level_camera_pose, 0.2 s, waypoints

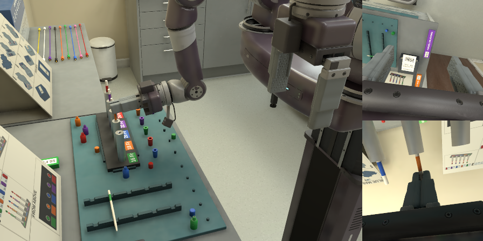R -175 485 828, -95 17 -25, 25 -1 -97, 5. L 165 237 430, 0 100 -1, 30 -1 -95, 94. Base. Camera 644, 1 54 84, 100 -1 0
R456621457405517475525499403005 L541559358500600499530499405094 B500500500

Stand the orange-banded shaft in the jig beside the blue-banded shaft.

R457622457405517475525499403020 L541559358500600500530500405094 B501500500
